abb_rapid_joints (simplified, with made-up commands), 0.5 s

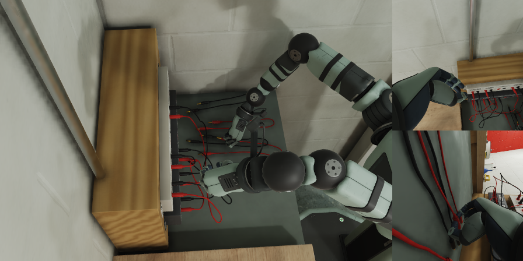R joints 108 46 -7 91 -46 -8 -128, 494 -347 16, 56 -6 -83, 18 98 6, 2, tips 14 29 90, 15 49 92, 5 37 53, -9 36 47. L joints 154 -1 34 49 31 -62 29, 585 25 588, 4 -61 -79, -92 -33 20, 9, tips 13 -29 105, 18 -50 105, 3 -50 105, -10 -51 102. Torso joints 752. Base. Camera 639 380 1363, -2 -50 -87, -100 6 -1
T_ROB_R: MoveAbsJ [107.8,46.0,-7.1,90.9,-46.3,-8.2,-128.2], v10, fine, tool0;
T_ROB_R: g_MoveTo 1.6;
T_ROB_R: Set_thumb [13.7,28.9,90.2];
T_ROB_R: Set_index [15.2,48.7,91.7];
T_ROB_R: Set_middle [5.2,37.4,52.7];
T_ROB_R: Set_ring [-8.7,36.1,46.8];
T_ROB_L: MoveAbsJ [153.6,-0.9,33.6,49.0,30.5,-62.4,28.7], v10, fine, tool0;
T_ROB_L: g_MoveTo 8.5;
T_ROB_L: Set_thumb [12.8,-28.8,104.5];
T_ROB_L: Set_index [17.7,-50.0,105.1];
T_ROB_L: Set_middle [3.5,-49.8,105.2];
T_ROB_L: Set_ring [-10.5,-50.6,102.3];
Set_torso [751.8];
Set_base [0.0,0.0,0.0];

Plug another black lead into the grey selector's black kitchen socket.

T_ROB_R: MoveAbsJ [105.2,46.6,-5.7,89.3,-46.6,-8.4,-128.7], v30, fine, tool0;
T_ROB_R: g_MoveTo 0.0;
T_ROB_R: Set_thumb [13.7,30.9,89.2];
T_ROB_R: Set_index [15.2,46.7,90.7];
T_ROB_R: Set_middle [5.2,37.5,52.6];
T_ROB_R: Set_ring [-8.6,36.3,46.7];
T_ROB_L: MoveAbsJ [153.6,-0.8,33.7,49.3,30.6,-62.2,28.6], v10, fine, tool0;
T_ROB_L: g_MoveTo 8.9;
T_ROB_L: Set_thumb [12.8,-28.4,104.6];
T_ROB_L: Set_index [17.6,-50.6,105.5];
T_ROB_L: Set_middle [3.5,-50.0,105.3];
T_ROB_L: Set_ring [-10.5,-51.2,102.3];
